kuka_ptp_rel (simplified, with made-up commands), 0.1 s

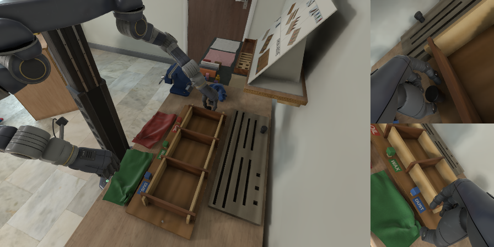R joints 88 78 -100 117 89 -49 -22, 393 -232 162, 4 4 -100, 67 74 5, 22, tips 15 21 124, 15 73 126, 6 43 74, -10 41 66, -22 39 59. L joints 93 54 -109 109 23 -60 50, 436 342 52, 1 0 -100, -95 -31 -1, 13, tips 1 -28 125, 29 -66 125, 7 -44 69, -9 -41 62, -22 -41 56. Torso joints 693. Base. Camera 774 -312 720, -41 54 -74, 79 62 1

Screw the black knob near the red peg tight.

R: GRIP(22.8)
L: GRIP(20.9)
L: SET_thumb({thumb_x 2.6, thumb_y 0.4, thumb_z -0.8})
L: SET_index({index_x -3.4, index_y -0.2, index_z 0.1})
